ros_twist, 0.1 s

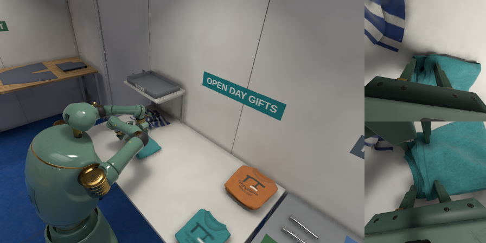R 495 141 31, 45 -7 -89, -1 -100 7, 47. L 609 141 33, 10 -11 -99, 0 -99 11, 47. Base. Camera -7 -930 997, 56 61 -56, 76 -65 5

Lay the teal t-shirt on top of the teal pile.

right_twist: {linear: {x: 0.000, y: 0.000, z: -0.005}, angular: {x: 0.00, y: 0.00, z: 0.00}}
right_gripper: {position: 0.047}
left_twist: {linear: {x: 0.000, y: 0.004, z: -0.014}, angular: {x: 0.00, y: 0.00, z: 0.00}}
left_gripper: {position: 0.047}
cmd_vel: {linear: {x: 0.000, y: 0.000}, angular: {z: 0.00}}
